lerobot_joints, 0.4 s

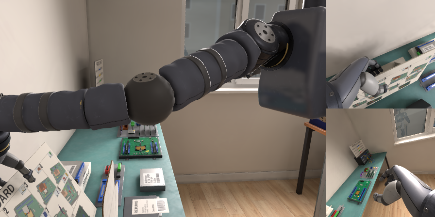R joints 14 31 4 134 43 -78 71, 509 -201 438, 34 74 -58, 91 -42 0, 26, tips 15 19 124, 15 75 125, 7 44 74, -10 40 66, -21 39 60. L joints -39 68 47 50 91 -71 18, 264 763 241, 17 -58 -80, -40 -78 48, 39, tips 15 -19 124, 21 -74 125, 4 -74 125, -12 -75 122, -27 -76 109. Torso joints 925. Base. Camera -385 733 577, 84 -48 -25, -49 -87 1
{"right_j1.pos": 13.7, "right_j2.pos": 30.9, "right_j3.pos": 4.4, "right_j4.pos": 133.7, "right_j5.pos": 43.2, "right_j6.pos": -78.4, "right_j7.pos": 71.3, "right_grip.pos": 27, "right_thumb_x.pos": 14.8, "right_thumb_y.pos": 18.6, "right_thumb_z.pos": 124.3, "right_index_x.pos": 15.3, "right_index_y.pos": 75.0, "right_index_z.pos": 125.3, "right_middle_x.pos": 6.5, "right_middle_y.pos": 43.6, "right_middle_z.pos": 74.3, "right_ring_x.pos": -9.9, "right_ring_y.pos": 40.0, "right_ring_z.pos": 66.3, "right_little_x.pos": -21.2, "right_little_y.pos": 38.7, "right_little_z.pos": 59.9, "left_j1.pos": -38.6, "left_j2.pos": 68.0, "left_j3.pos": 47.0, "left_j4.pos": 49.8, "left_j5.pos": 91.4, "left_j6.pos": -71.1, "left_j7.pos": 17.8, "left_grip.pos": 41, "left_thumb_x.pos": 15.2, "left_thumb_y.pos": -19.4, "left_thumb_z.pos": 124.1, "left_index_x.pos": 20.8, "left_index_y.pos": -73.7, "left_index_z.pos": 125.0, "left_middle_x.pos": 4.1, "left_middle_y.pos": -73.9, "left_middle_z.pos": 124.8, "left_ring_x.pos": -12.3, "left_ring_y.pos": -74.9, "left_ring_z.pos": 121.9, "left_little_x.pos": -27.5, "left_little_y.pos": -76.3, "left_little_z.pos": 109.3, "t1.pos": 925.4, "forward.pos": 0.0, "left.pos": 0.0, "turn_left.pos": 0.0}

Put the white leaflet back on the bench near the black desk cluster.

{"right_j1.pos": 13.7, "right_j2.pos": 30.9, "right_j3.pos": 4.4, "right_j4.pos": 133.7, "right_j5.pos": 43.2, "right_j6.pos": -78.4, "right_j7.pos": 71.3, "right_grip.pos": 27, "right_thumb_x.pos": 14.9, "right_thumb_y.pos": 18.4, "right_thumb_z.pos": 124.3, "right_index_x.pos": 15.4, "right_index_y.pos": 75.0, "right_index_z.pos": 125.3, "right_middle_x.pos": 5.7, "right_middle_y.pos": 44.0, "right_middle_z.pos": 74.0, "right_ring_x.pos": -10.0, "right_ring_y.pos": 40.2, "right_ring_z.pos": 65.7, "right_little_x.pos": -20.9, "right_little_y.pos": 38.6, "right_little_z.pos": 60.0, "left_j1.pos": -38.3, "left_j2.pos": 66.5, "left_j3.pos": 45.9, "left_j4.pos": 52.1, "left_j5.pos": 90.7, "left_j6.pos": -69.7, "left_j7.pos": 19.2, "left_grip.pos": 42, "left_thumb_x.pos": 15.3, "left_thumb_y.pos": -19.1, "left_thumb_z.pos": 124.1, "left_index_x.pos": 20.8, "left_index_y.pos": -73.9, "left_index_z.pos": 125.0, "left_middle_x.pos": 4.1, "left_middle_y.pos": -73.3, "left_middle_z.pos": 124.9, "left_ring_x.pos": -12.3, "left_ring_y.pos": -75.3, "left_ring_z.pos": 121.9, "left_little_x.pos": -27.7, "left_little_y.pos": -77.2, "left_little_z.pos": 109.2, "t1.pos": 925.3, "forward.pos": 0.0, "left.pos": 0.0, "turn_left.pos": 0.0}
